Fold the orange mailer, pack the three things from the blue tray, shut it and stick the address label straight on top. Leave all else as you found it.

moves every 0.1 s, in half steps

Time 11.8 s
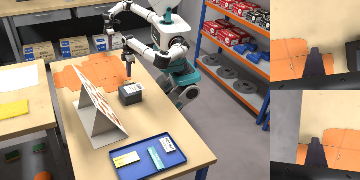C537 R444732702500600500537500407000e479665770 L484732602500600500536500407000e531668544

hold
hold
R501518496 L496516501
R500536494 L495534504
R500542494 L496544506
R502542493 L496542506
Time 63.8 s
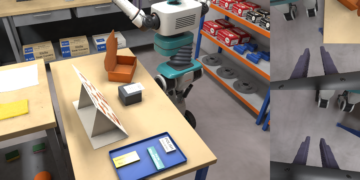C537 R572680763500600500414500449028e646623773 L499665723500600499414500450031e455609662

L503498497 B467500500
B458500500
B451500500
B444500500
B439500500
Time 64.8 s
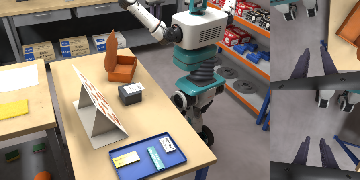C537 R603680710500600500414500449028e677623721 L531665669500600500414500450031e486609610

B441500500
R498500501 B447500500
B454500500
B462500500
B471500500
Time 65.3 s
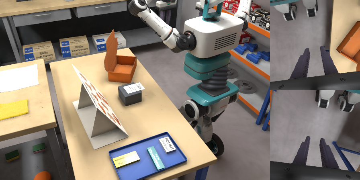C537 R617680685500600500414500449028e691623697 L545665645500600500414500450031e500609586

B481500500
B491500500
B499500503
B504500512
B506500523
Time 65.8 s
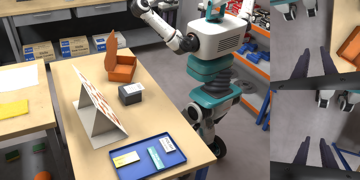C537 R618680682500600500415500448028e692623694 L547665641500600500414500448031e503609581

L499500498500498500500 B508501533
L499500498 B511501543
B513501552
B515501560
R497500499 B516501566
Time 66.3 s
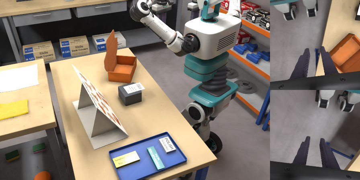C537 R598680685500600500425500434028e668623710 L535665632500600500425500433031e502609565

R497500499 B518501571
B519501575
B520501577
L499500498 B520501578
B519502577
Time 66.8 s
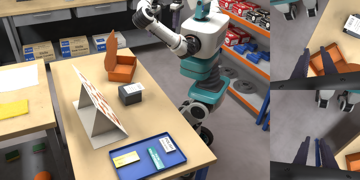C537 R564680683500600500447500415028e625623727 L519665614500600500447500415031e507609541

B519502575
B518501572
B517501567
B515501560
B513501552
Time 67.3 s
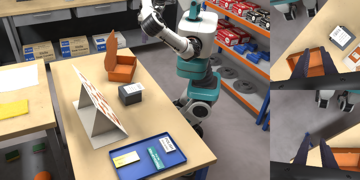C537 R535680673500600500471500404028e582623731 L510665594500600500472500404031e517609520

B511500543
L501500502 B509500534
R501500502 B506500524
B503500513
R503500501 L501498502
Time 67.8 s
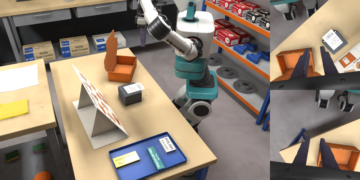C537 R524680666500600500483500402028e563623729 L507665585500600500483500402031e523609513

hold
hold
hold
L501528453500466500506
L502558406500430500512
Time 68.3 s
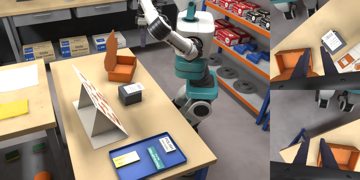C537 R524680667500600500483500402028e563623729 L507667582500600499493499400031e524610509

L503568387500418500500e550552398
L504566389500420500519e555558407
L505566392500420500500e557572413
L503568391498418501507
L503568391497418499500
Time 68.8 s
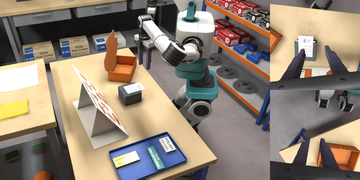C537 R524680666500600500483500402028e563623730 L508686552500600501565501424056e539630483

L503566391497420499507
L504566389498420501500
L504566389498418501506
L502566389497418499500e581610478
L500564388497418499503e584576492
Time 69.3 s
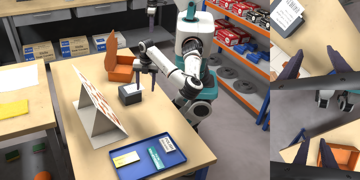C537 R524680666500600500483500402028e563623730 L509705522500600502600500491069e559664471

L491554382496416499500e579540496
L479538378496414499500e561508498
L468522376497414499500e535490498
L457508375497414499500
L451500377496414501500
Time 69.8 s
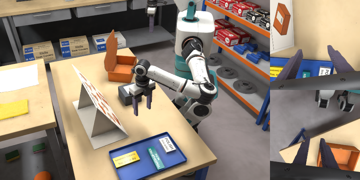C537 R524680666500600500483500402028e563623730 L503714490501600502575498566072e573667471

L450498378496414501500
L450500378496414501500
L448504378496414501500
L450520384498418501500
L450540390498422501500
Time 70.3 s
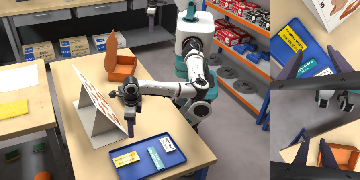C537 R524680666500600500483500402028e563623730 L492715460500600502511498599072e563661471

L450562399496428501500
L456570414496440501500
L473546446496464501500
hold
hold
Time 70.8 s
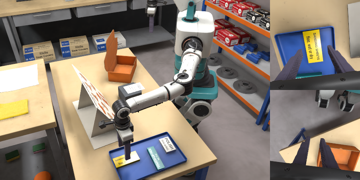C537 R524680666500600500483500402028e563623729 L483729440501600501460499592072e548657474

L496498499
hold
L500504500498500501503
L512530498
L522556497
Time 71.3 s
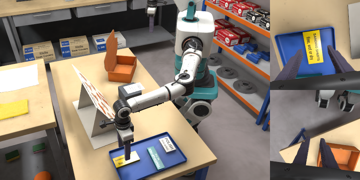C537 R524680666500600500483500402028e563623729 L483732439500600500460500592073e550658473

L516560499
L506550500
L500534500
L499520498
L500508500
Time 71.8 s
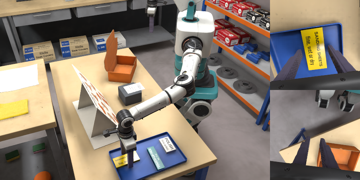C537 R524680666500600500483500402028e563623729 L485744439500600500460500592075e550659473

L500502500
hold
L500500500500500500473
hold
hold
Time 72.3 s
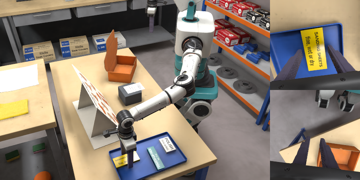C537 R524680666500600500483500402028e563623729 L485744439500600500460500592063e550659473

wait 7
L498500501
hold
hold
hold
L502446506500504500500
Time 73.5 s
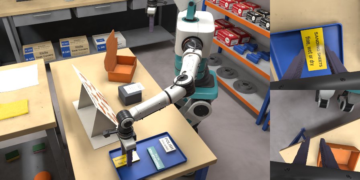C537 R524680666500600500483500402028e563623729 L485743439500600500461500592054e550659473

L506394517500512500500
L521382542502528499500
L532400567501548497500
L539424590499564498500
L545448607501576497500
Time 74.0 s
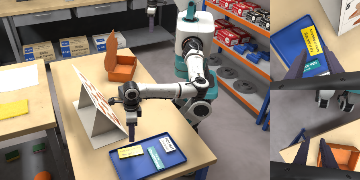C537 R524680666500600500483500402028e563623729 L492716456499600499501501600048e564660471

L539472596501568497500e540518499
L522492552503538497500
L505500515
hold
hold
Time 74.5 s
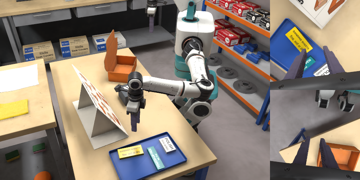C537 R524680666500600500483500402028e563623729 L496714466500600500525500597048e569663470

L499502498500504500520
L495514485500530500500
L490528470500556500540
L486534465500568500500
L486534465500572500540
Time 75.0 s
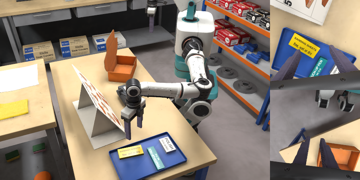C537 R524680666500600500483500402028e563623730 L494720459501600500562500578093e568662470

L486532465500572500526
L488532464499570503527
L488534464499570503500
L488530466500566500500
L493518479500540500500
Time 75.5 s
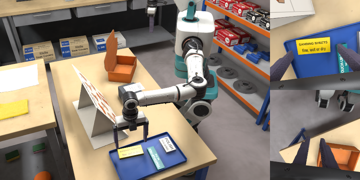C537 R524680666500600500483500402028e563623730 L490729450500600501596499526128e563660471

L498506494498514501500
hold
hold
L497530499
L497558497
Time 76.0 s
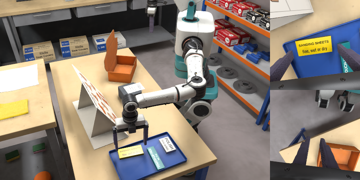C537 R524680666500600500483500402028e563623729 L490733450500600500597500524128e562660471

L497562497
L499550498
L500534500
L500520500
L500508500
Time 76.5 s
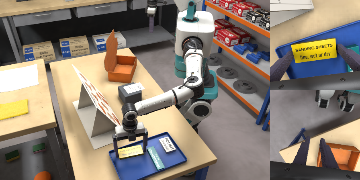C537 R524680666500600500483500402028e563623729 L490744449500600500597500524128e560660471

hold
hold
L500500500500500500484
hold
hold
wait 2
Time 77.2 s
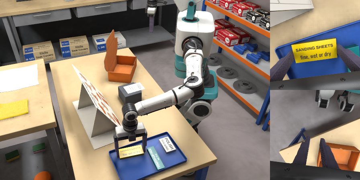C537 R524680666500600500483500402028e563623729 L490744450500600500597500524119e560660471

hold
hold
L500500500500500500494
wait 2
L502448506e513504500
L505398515500504500500e523508499
L515386537500514500500e533510497
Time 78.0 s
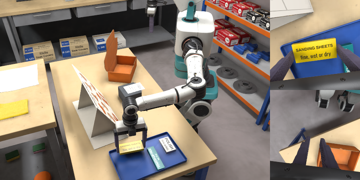C537 R524680666500600500483500402028e563623729 L490733451499600500597501523118e563661471

L525400561501524497500e531510498
L531422584501534497500
L531444603501542497500
L527468615501548497500
L521488622501550497500
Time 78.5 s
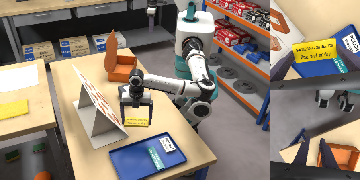C537 R524680666500600500483500402028e563623729 L497714475500600499599500489118e571663470

L519498624502550499500e496504501
L520500626502552499500e485502501
L518500627502552499500e471494502
L518502627503552497500
L518500625504552499500
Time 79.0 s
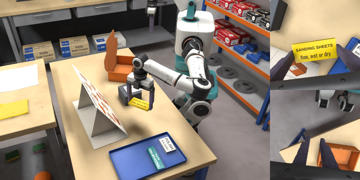C537 R524680666500600500483500402028e563623729 L502714509500600499583499444118e565661471

L518500627502552499500
L518500627502552499500
L514500626502552499500
L495502622502552499500
L473502617502552499500
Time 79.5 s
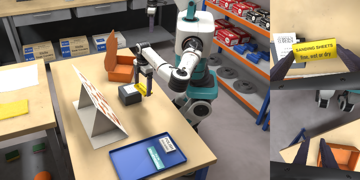C537 R524680666500600500483500402028e563623729 L505714542500600499547499412118e541653477

L440504603504548499500e387466571
L415506591502544499500e399472575
L403506582503542501500e411484579
L401506581503540501500e420492582
L401506583501540502500e429490588
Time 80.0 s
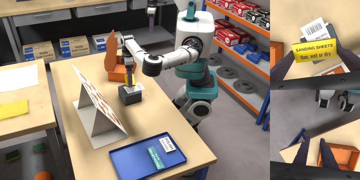C537 R524680666500600500483500402028e563623729 L483716566501600500507499400118e513647498

L410504588501538504500
L439504599501530504500
L471504613501520502500
L504502621501512502500
L526500624
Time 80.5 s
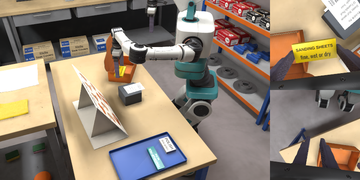C537 R524680666500600500483500402028e563623729 L471717594501600499483499401118e498646525

L534498624
L535500621
L535502621e494496606
L534508617e502498605
L527538597
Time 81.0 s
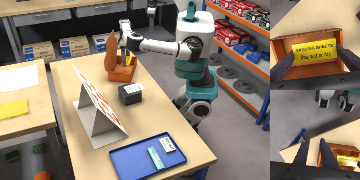C537 R524680666500600500483500402028e563623729 L480717627500600499483499402118e495646555

L520576571
L509604537
L502612512
L499586498
L499548496
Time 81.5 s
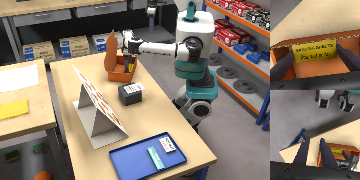C537 R524680666500600500483500402028e563623729 L483741637500600499483500402118e496659565

L499520498
hold
hold
hold
L500500500500500500510
hold
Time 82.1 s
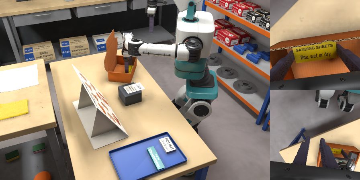C537 R524680666500600500483500402028e563623729 L483744637500600500483500402119e496660565

hold
hold
L500470500
L500416500
L495382487500500500492
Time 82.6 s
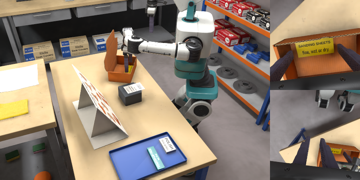C537 R524680666500600500483500402028e563623729 L482732637500600500483500402128e496656564

L490384463
L480416431500500500474
L472456400
L465486381499500498480
L465498373e508494389
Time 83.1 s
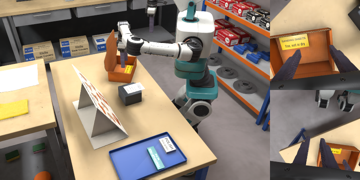C537 R524680666500600500483500402028e563623729 L476716613500600501483501402082e495646543

L465502373499500498482
L465500374
L474502374497494499489
L486504372497484499500
L505504372498472501500
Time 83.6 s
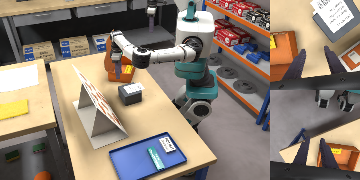C537 R524680666500600500483500402028e563623730 L469717577500600501491501400053e503647513

L527506375498460501500e564502398
L540508376497452499500
L545508379499448498500
L548508380499448498500
L549510377497448499500
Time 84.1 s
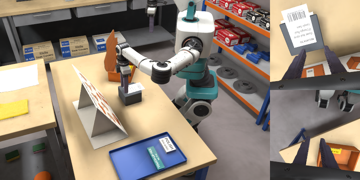C537 R524680666500600500483500402028e563623730 L481719544500600501536501407053e525651486

L547510378497448499500
L547508378499446498500
L548508380499446498500
L548510380497448499500
L547512378497448499500
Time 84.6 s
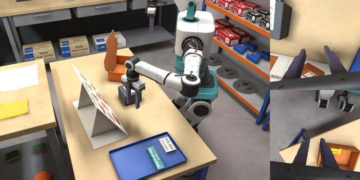C537 R524680666500600500483500402028e563623730 L494722510500600500577500436053e555658472

L547512378499448498500e600530489
L547512378500448500500
L546512381498448501500
L547512378497448499500
L547512378497448499500e558514508
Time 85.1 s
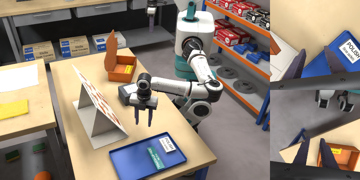C537 R524680666500600500483500402028e563623730 L507725477500600501598500481053e580665471

L547514378497448499500e545514508
L546514381499448498500e534510507
L545514379498448501500e523504505
L545514379498448501500e514504504
L535510405497460499500
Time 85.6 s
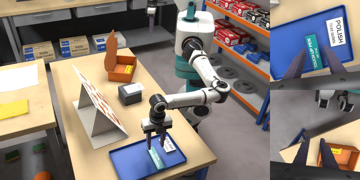C537 R524680666500600500483500402028e563623730 L520729444500600501595500530053e589667473

L515504457497482499500
hold
L496498501498500501500
hold
L497516497
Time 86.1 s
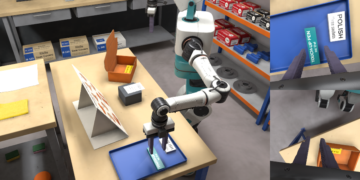C537 R524680666500600500483500402028e563623730 L521729441500600500594500535053e589667473

L493544492
L493560492500502500500
L497556497e494510500
L499542498
L498526501
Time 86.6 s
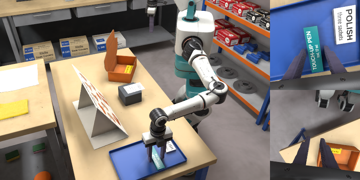C537 R524680666500600500483500402028e563623730 L520743440500600500594500534053e587668473

L500514500
L500506500
hold
hold
L500500500500500500474
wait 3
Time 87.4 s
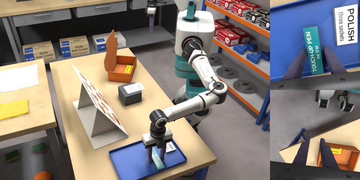C537 R524680666500600500483500402028e563623730 L520744440500600500594500534043e587668472

hold
hold
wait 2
L496448508500504500500
L491404522500510500500e506492500
L480416560500524500500e502496499
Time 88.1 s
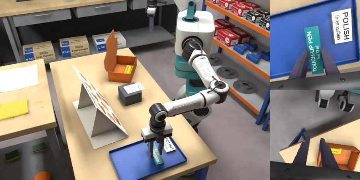C537 R524680666500600500483500402028e563623729 L519734442499600500595501530034e588667473

L465452595499538498500e493498498
L458476612499548498500e482494496
L456484617502550499500e473494495
L456486619502550499500e464492493
L456488619502550499500e453488493
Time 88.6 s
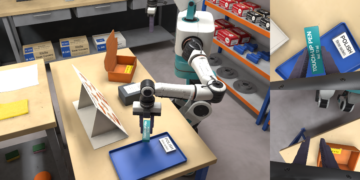C537 R524680666500600500483500402028e563623729 L508725471500600499599500489034e583666471

L456490617502550499500e447486493
L456488617503550501500e433482496
L456488617502550499500e426484500
L457488616502550499500
L456488617503550501500
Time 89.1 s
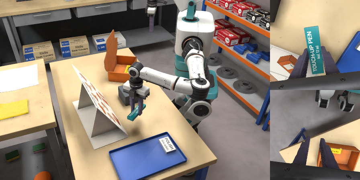C537 R524680666500600500483500402028e563623729 L496722503500600499583499444034e563661471

L457492616502550499500
L456490617502550499500
L455490615503548501500
L457492614503548501500
L457492614503550501500
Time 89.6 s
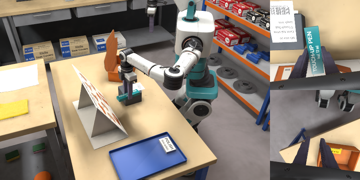C537 R524680666500600500483500402028e563623729 L484720534500600499548499412034e535653480

L456492617500550500500
L455490615501550502500
L457492614503550501500e419480583
L457490616503548501500
L460490617501544502500
